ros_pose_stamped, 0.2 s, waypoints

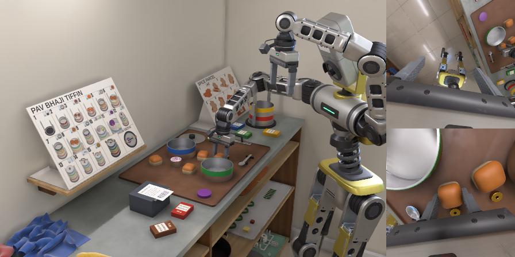R 427 -347 31, 9 0 -100, 59 -81 5, 48. L 389 109 508, 0 0 -100, 0 -100 0, 110. Base. Camera 1079 1347 928, -27 -88 -38, -96 30 0
right_pose: {position: {x: 0.4270, y: -0.3470, z: 0.0314}, orientation: {x: 0.950, y: 0.311, z: 0.042, w: 0.012}}
right_gripper: {position: 0.0484}
left_pose: {position: {x: 0.3890, y: 0.1092, z: 0.5077}, orientation: {x: 1.000, y: 0.001, z: 0.000, w: 0.000}}
left_gripper: {position: 0.1100}
base: {forward: 0.0000, left: 0.0000, turn_left: 0.000}

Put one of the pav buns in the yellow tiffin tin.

right_pose: {position: {x: 0.4239, y: -0.3507, z: 0.0700}, orientation: {x: 0.949, y: 0.311, z: 0.043, w: 0.013}}
right_gripper: {position: 0.0477}
left_pose: {position: {x: 0.3888, y: 0.1093, z: 0.5078}, orientation: {x: 1.000, y: 0.001, z: 0.000, w: 0.000}}
base: {forward: 0.0000, left: 0.0001, turn_left: 0.000}
